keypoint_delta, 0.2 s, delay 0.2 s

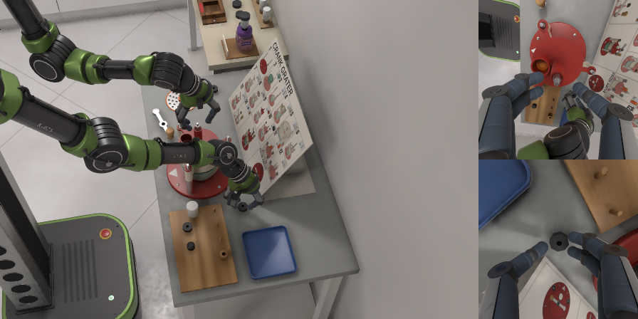R 35 1535 927, 0 100 0, -95 0 30, 27, tips 0 -23 145, 12 22 147, -12 20 146. L -96 1322 1067, 0 100 0, 96 0 29, 41, tips 0 30 146, 12 -28 147, -12 -28 146. Base. Camera 1570, 1 82 58, 100 -2 0

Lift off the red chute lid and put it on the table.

R509468451514500495485500505t500493500i500507500m500509500 L500504500504499501495499499t500500500i500500499m500500500 B500500500
